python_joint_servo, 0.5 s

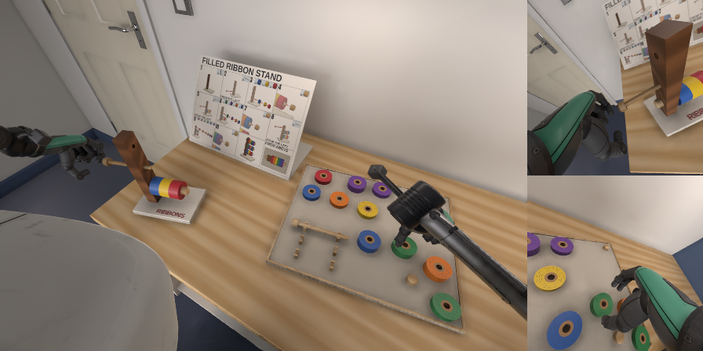R joints 87 75 -75 113 48 -91 92, 535 -402 70, 1 0 -100, 57 -82 0, 57, tips 15 11 125, 24 83 125, 6 83 125, -10 40 66, -22 39 59. L joints 99 85 -80 99 91 -57 15, 563 409 132, -1 -17 -99, -100 4 0, 19, tips 17 -23 106, 17 -71 108, 7 -44 74, -10 -40 66, -21 -39 59. Torso joints 148. Base. Camera 178 -152 601, 67 17 -72, 20 -98 -4
right.servo_j([1.514, 1.315, -1.310, 1.965, 0.834, -1.582, 1.611])
right.gripper.move(0.057)
right.move_thumb(0.015, 0.011, 0.125)
right.move_index(0.024, 0.083, 0.125)
right.move_middle(0.006, 0.083, 0.125)
right.move_ring(-0.010, 0.040, 0.066)
right.move_little(-0.022, 0.039, 0.059)
left.servo_j([1.734, 1.487, -1.397, 1.728, 1.591, -0.987, 0.255])
left.gripper.move(0.019)
left.move_thumb(0.017, -0.023, 0.106)
left.move_index(0.017, -0.071, 0.108)
left.move_middle(0.007, -0.044, 0.074)
left.move_ring(-0.010, -0.040, 0.066)
left.move_little(-0.021, -0.039, 0.059)
torso.move(0.148)
base.move(0.000, 0.000, 0.000)

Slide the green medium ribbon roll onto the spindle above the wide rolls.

right.servo_j([1.466, 1.309, -1.331, 1.960, 0.794, -1.533, 1.641])
right.move_index(0.024, 0.082, 0.125)
right.move_middle(0.006, 0.083, 0.126)
right.move_ring(-0.010, 0.041, 0.065)
right.move_little(-0.021, 0.039, 0.059)
left.servo_j([1.732, 1.477, -1.390, 1.755, 1.579, -0.987, 0.289])
left.move_index(0.018, -0.071, 0.108)
left.move_ring(-0.010, -0.041, 0.066)
left.move_little(-0.021, -0.039, 0.060)
base.move(0.000, 0.000, -0.001)
